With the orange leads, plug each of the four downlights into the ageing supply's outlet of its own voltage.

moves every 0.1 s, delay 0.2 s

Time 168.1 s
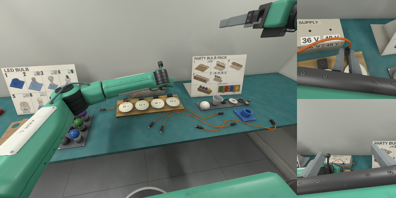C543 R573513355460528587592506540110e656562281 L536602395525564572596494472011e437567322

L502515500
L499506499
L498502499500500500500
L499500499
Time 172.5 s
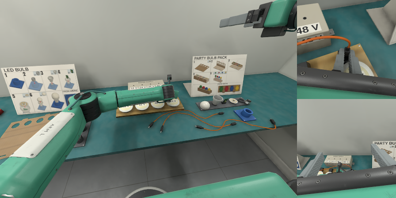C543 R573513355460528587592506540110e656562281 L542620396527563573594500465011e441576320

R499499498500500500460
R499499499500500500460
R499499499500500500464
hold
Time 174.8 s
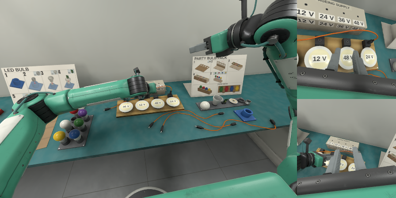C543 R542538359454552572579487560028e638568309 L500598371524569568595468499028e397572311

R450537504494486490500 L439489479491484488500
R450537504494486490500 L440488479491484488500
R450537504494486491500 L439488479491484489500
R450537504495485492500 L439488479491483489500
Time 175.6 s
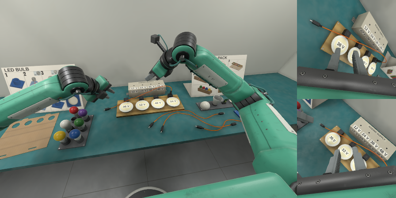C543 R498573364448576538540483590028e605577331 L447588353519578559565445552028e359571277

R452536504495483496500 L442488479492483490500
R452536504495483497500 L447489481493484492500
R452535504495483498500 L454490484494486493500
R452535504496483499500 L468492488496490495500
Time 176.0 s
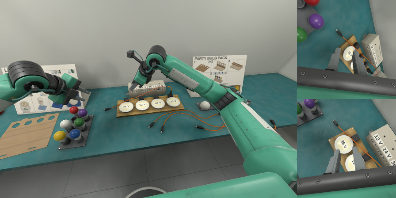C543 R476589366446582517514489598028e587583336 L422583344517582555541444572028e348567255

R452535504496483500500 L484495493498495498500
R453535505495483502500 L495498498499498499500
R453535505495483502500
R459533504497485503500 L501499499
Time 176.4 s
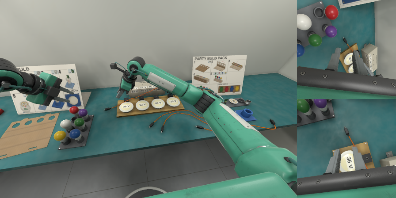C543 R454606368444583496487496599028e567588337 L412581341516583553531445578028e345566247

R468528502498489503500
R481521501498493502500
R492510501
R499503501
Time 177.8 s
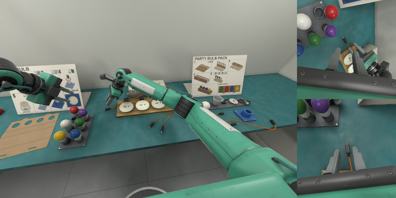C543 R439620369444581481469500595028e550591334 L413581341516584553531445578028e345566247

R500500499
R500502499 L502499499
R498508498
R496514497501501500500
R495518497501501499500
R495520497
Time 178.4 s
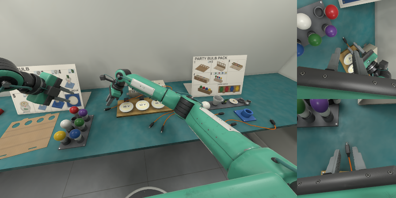C543 R438622369444581482469500595028e549593334 L413581341516584553531445578028e345566248

R495519498500501499500
R496516498
R498510498
R500504499501500500500
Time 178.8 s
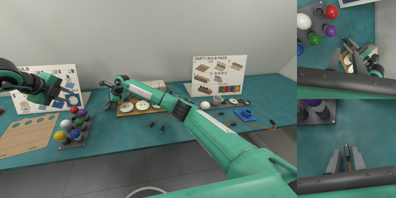C543 R436631368445582483470500595028e546596332 L413581341516584553531445578028e346566248

R501500499
hold
hold
hold
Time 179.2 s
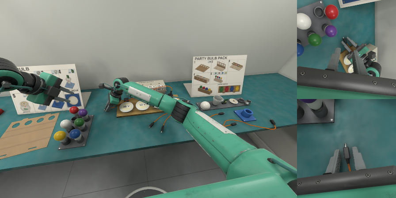C543 R435633368445582483470499595028e546596332 L413581341516584553531445578028e346566248

R501499499500500500472
hold
hold
hold
hold
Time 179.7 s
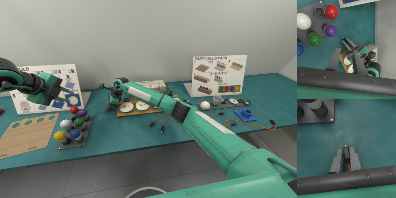C543 R435634368445582483470500595011e546596332 L413581341516584553531445578028e346566248

hold
R501497499
R501493500
R501482500
R503472500502499500500e499490504
R509468505507496499500e503486506
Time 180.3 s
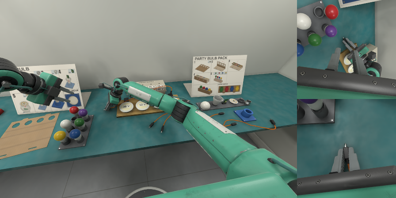C543 R435632368445582483470500595011e546595332 L413581341516584553531445578028e346566248

R516470511513493499500
R525476518521488497500
R533482525528484495500
R536485527531483493500
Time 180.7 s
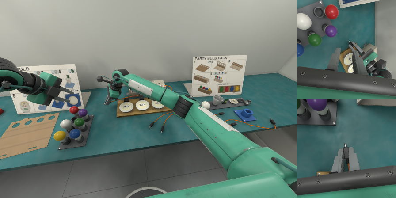C543 R440619372448585492462486592011e552588336 L413581341516584553531445578028e346566248

R537486528532482492500
R536485528531481490500
R536485528529482487500
R537484528529482485500
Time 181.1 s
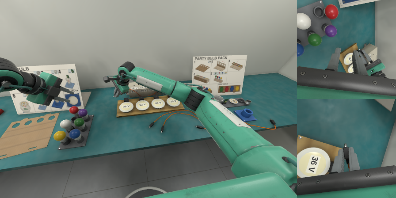C543 R455612384456588520437454563011e566579339 L413581341516584553531445578028e345566248

R536484527528483484500
R536483528528483483500
R536482528528484481500
R537483527527485479500
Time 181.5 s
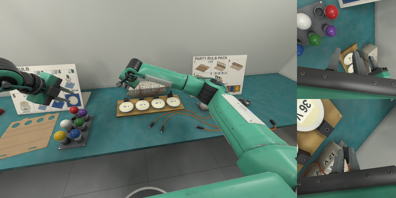C543 R469607396466583543416452526011e575572340 L413581341516584553531445578028e345566247

R536484526526486479500
R533489524523488480500
R527496520518491482500
R517507512511495488500
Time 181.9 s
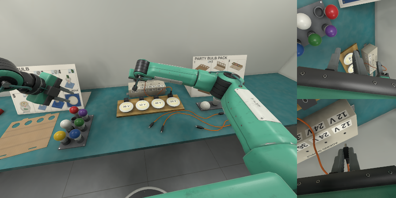C543 R486599410477567571403482485011e588562339 L413581341516584553531445578028e345566247

R508515505506498495500
R503514501
R502507499500500500500
hold
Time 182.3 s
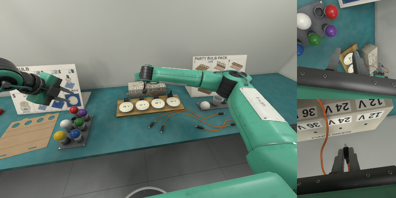C543 R492603414481559579403500476011e590563338 L413581341516584553531445578028e345566247

R501499499500500500500
hold
R501499499
hold
hold
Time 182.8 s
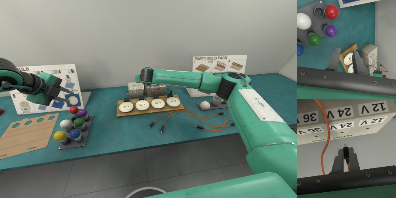C543 R493604414481559579403500476011e590564338 L413581341516584553531445578028e345566247

R502502499
R503506500
R503511500
R503515500
R503514500
R502511500
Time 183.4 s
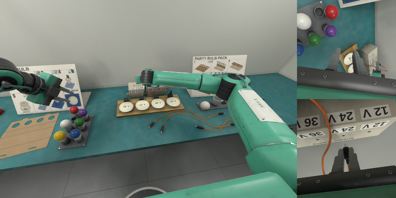C543 R493608414481559578403500476011e590566338 L413581341516584553531445578028e345566247

R501510499
R501511499
R501514500
R501515500
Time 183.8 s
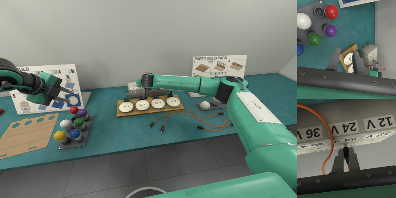C543 R493612415481558579403500476011e590568338 L413581341516583553531445578028e345566248

R501517501
R501517501
hold
hold
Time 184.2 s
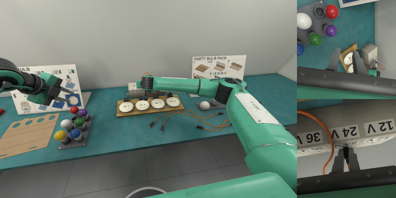C543 R493614416480556580403500476011e590570339 L413581342516583553531445578028e345566249

R501512501
R501508501
R501504501
R501500501
R501498501
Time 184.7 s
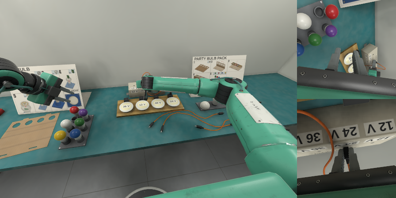C543 R493614415481558579403500476011e590569339 L413581342516584553531445578028e345566248

hold
R501497501
hold
hold
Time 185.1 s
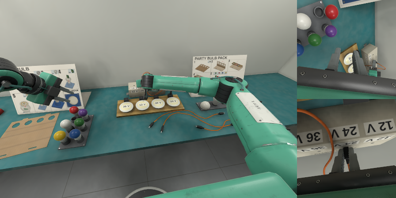C543 R494614415481560578403500476011e590568338 L413581341516584553531445578028e345566248

R501499499500500500500
L501499499
hold
hold
R501499499500500500517
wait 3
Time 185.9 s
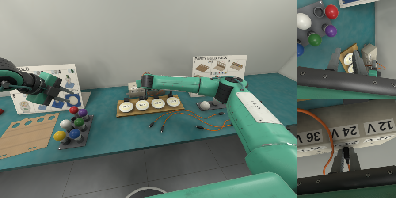C543 R494614414481560578403500476024e590568338 L413581341516584553531445578028e345566247

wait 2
R501498499
R502496499501500500500
R503492495
R505484487
R507476480500500501500
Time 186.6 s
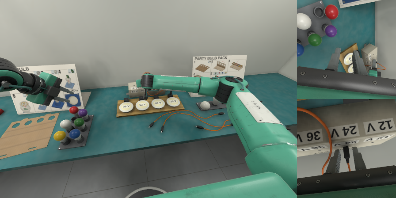C543 R494613414481559578403500476028e590568338 L413581341516584553531445578028e345566247

R512473475499501501500
R521477473496505502500
R536488473492510504500
R550500476489515505500
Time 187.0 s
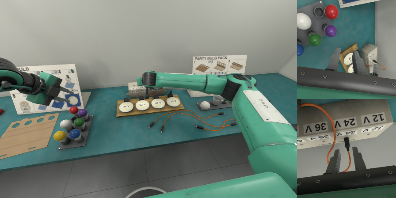C543 R498603405482560578402499478028e598562336 L413581341516584553531445578028e345566247

R560508477487519506500
R564512477486522505500
R564512477487523504500
R564512476488524504500
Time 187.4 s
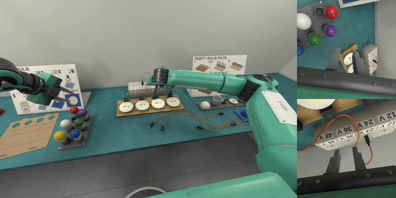C543 R520603395494571570401489503028e614562329 L413581341516584553531445578028e345566247

R566513476489525503500
R566512476490526502500
R565511477492526501500
R565511476493527499500
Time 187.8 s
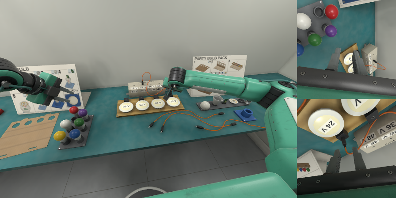C543 R548609385513582555409488540028e628564319 L413581341516584553531445578028e345566247

R565511476494527498500
R565510476496527497500
R564510476497526496500e523497474
R564510476498526495500
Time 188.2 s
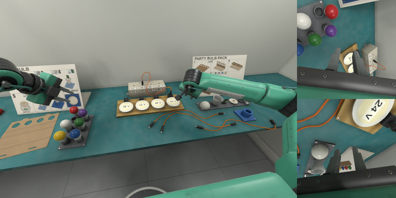C543 R576613374533586538432494573028e640564307 L413581341516584553531445578028e345566248

R564509476500526494500
R558510478501524493500
R547512482501519493500
R531511488501513495500
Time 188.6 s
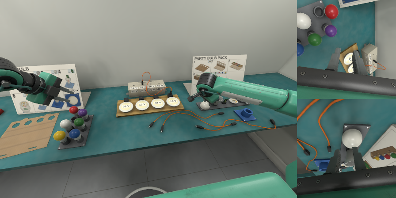C543 R604618364551584520465499594028e649564295 L413581341516584553531445578028e345566248

R516507493501507497500
R505503497
hold
hold
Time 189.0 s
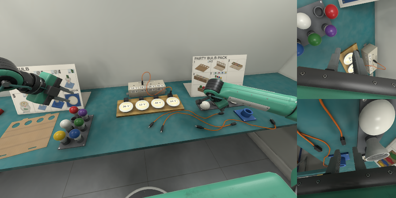C543 R615622360559580512481499598028e651565292 L413581341516584553531445578028e345566248

hold
hold
hold
R499499499
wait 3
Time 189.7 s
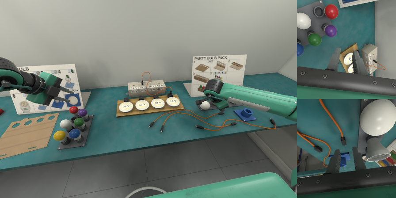C543 R615622360559580512481499598028e651565292 L413581341516584553531445578028e345566248

R501501499
R504504499
R510511498500500499500
R514517497500500498500
R514520498500500498500
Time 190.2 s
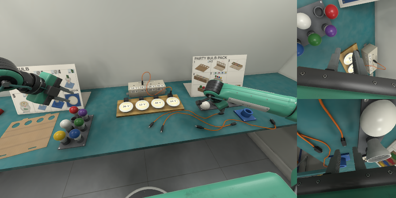C543 R616624360559580512481499598028e652565291 L413581341516584553531445578028e345566248

R511519500
R506512500
R503505499
hold
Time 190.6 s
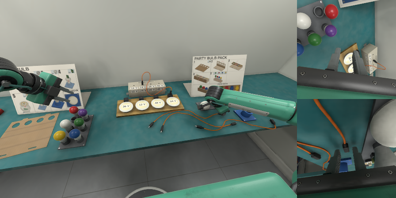C543 R622631359561578512481500598028e652567289 L413581341516584553531445578028e345566248

hold
hold
R500500500500500500472
hold
hold
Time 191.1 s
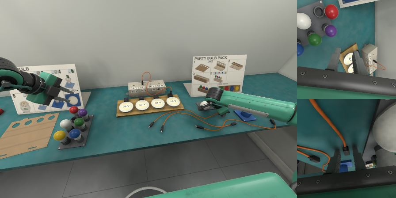C543 R622633359561578512481500598028e653567289 L413581341516584553531445578028e345566248

hold
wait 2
R501498499
R501495499
R500485499
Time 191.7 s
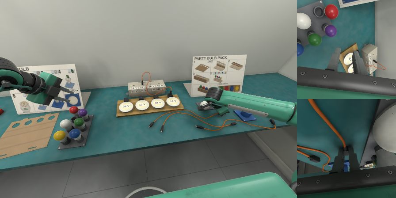C543 R622633359561578512481500598011e653567289 L413581342516584553531445578028e345566248

R497475499501501500500
R490470501504502504500
R480471504508504508500
R464478507513508515500
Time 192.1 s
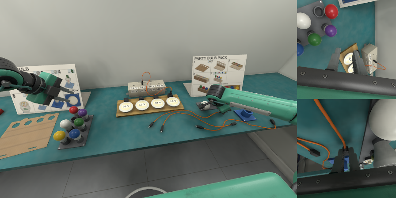C543 R621625359560579512482498598011e653565288 L413581341516584553531445578028e345566248

R449485510517511521500e494497511
R441489512518512525500e493499512
R439490513518513527500e493502512
R439491513517514528500e493504512
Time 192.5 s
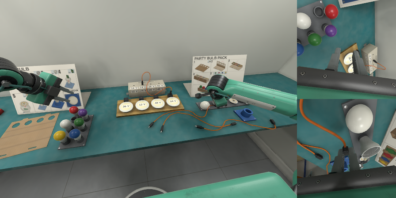C543 R603617364542588523499475597011e651564292 L413581341516584553531445578028e345566248

R440490513515514529500
R438489512514514530500
R439489512513514531500
R438488512511513532500
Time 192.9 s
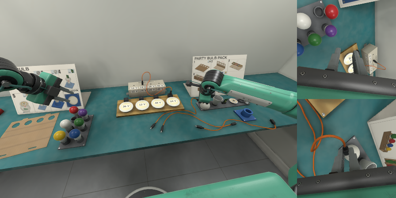C543 R580613369514591538529459587011e649565296 L413581341516584553531445578028e345566248

R438487513510512533500
R440487513508512533500e486515515
R442488512506511533500e483517516
R450494509505509528500e484522513
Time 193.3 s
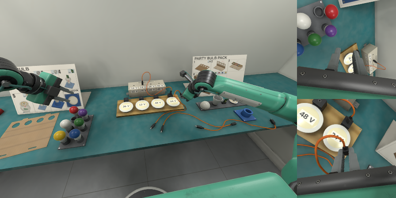C543 R549607376478580555567472568011e642572303 L413581341516584553531445578028e345566248

R459502507504506523500e486525509
R475511505502503515500e491520504
R490516502501502507500e496514500
R498513500
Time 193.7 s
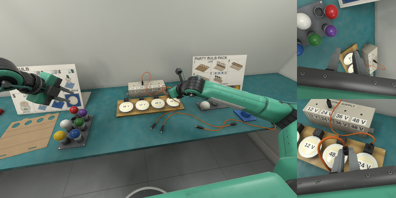C543 R529607380457564563581497558011e637581307 L413581341516584553531445578028e345566248

R500506499
R500501499
hold
hold
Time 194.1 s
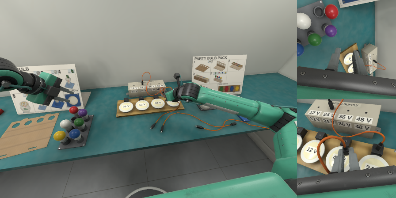C543 R527611380455562564582500557011e636583307 L413581341516584553531445578028e345566248

hold
hold
R501499499
hold
R501499499
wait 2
R499500502
R496502505
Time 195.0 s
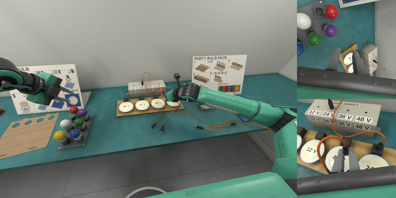C543 R528611380456562564582499557011e636583307 L413581341516584553531445578028e345566248

R490504511
R486505517
R484506520
R485507519
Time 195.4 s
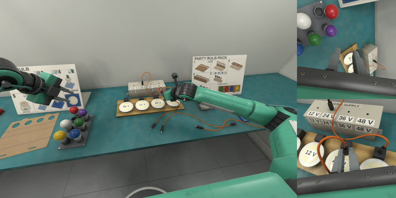C543 R524613384456563564582500557011e634584309 L413581341516584553531445578028e345566248

R489508514
R493509509
R496511503
R499511500
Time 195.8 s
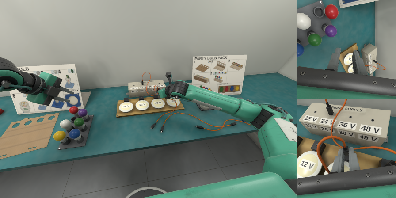C543 R518618392456563564582499557011e626588315 L413581341516584553531445578028e345566248

R501510499e500502499
R501510499
R501512499
R501515499
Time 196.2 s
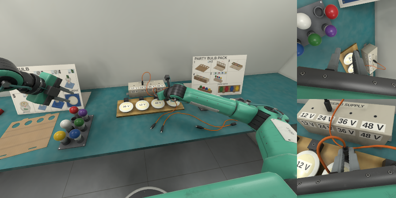C543 R518622393455561565582499557011e625590315 L413581341516583553531445578028e345566248

R501516499
R501515499
R501513499497500499500
hold
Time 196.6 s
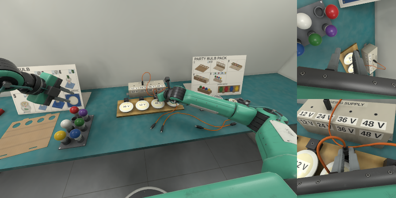C543 R518623393455560566582499557011e625592315 L413581342516583553531445578028e345566248

hold
R501509499
R501506499
R501503499
R501500499
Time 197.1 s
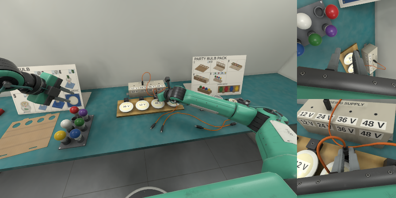C543 R518623393455560565582500557011e625592315 L413581342516584553531445578028e345566248

R501498499
hold
R501497499
hold
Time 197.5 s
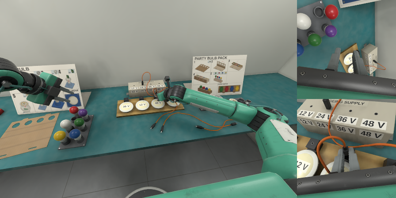C543 R518623392455562564582500557011e625591315 L413581341516584553531445578028e345566247

hold
R501499499
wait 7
R501499499500500500517
hold
hold
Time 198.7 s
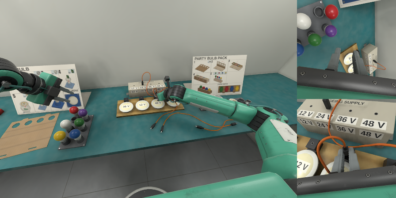C543 R518623392455562564582500557011e625591315 L413581341516584553531445578028e345566247

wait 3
R500499499
R501497498
R502493496
R506486491
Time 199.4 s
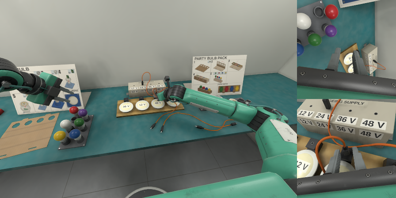C543 R518623392455562564582500557028e625591315 L413581341516584553531445578028e345566247

R510479485
R512474480500499499500
R512474477499496496500
R508483475498489491500
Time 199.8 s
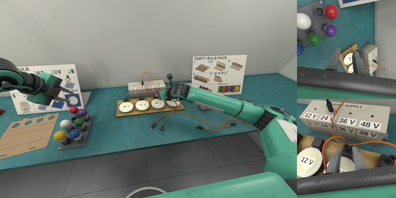C543 R522615387455563564582499558028e630587312 L413581341516584553531445578028e345566247

R502494475496482486500
R497502475495476483500
R495506473494472482500
R494508472494469483500e493484511
